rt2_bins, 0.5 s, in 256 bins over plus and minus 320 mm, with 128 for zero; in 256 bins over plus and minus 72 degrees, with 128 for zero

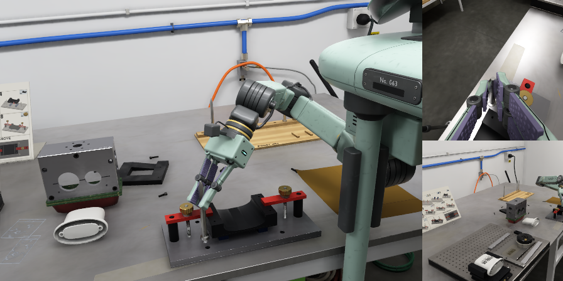R 213 429 135, -34 62 -71, 87 49 0, 11. Base. Camera -461 563 516, 91 -22 -35, -25 -97 -6

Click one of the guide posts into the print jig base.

0 128 127 123 128 128 128 255 128 128 128
